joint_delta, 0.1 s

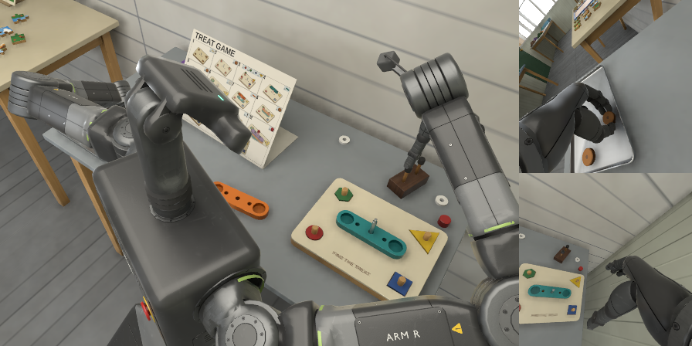R joints 115 34 -73 102 -99 101 -114, 454 -112 459, 0 0 -100, 100 0 0, 96, tips 15 -12 123, 21 106 124, 4 106 125, -13 107 122, -28 104 102. L joints 92 119 -127 91 45 -62 114, 44 748 19, 0 0 -100, 46 -89 0, 22, tips 15 -27 124, 24 -64 125, 6 -64 125, -10 -40 63, -22 -39 57. Torso joints 327. Base. Camera -97 -394 1010, 35 55 -76, 85 -53 1

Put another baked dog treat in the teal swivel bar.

L500500500500500500500485t500496499i500503500m500503499r500499499l500499498 B500500500
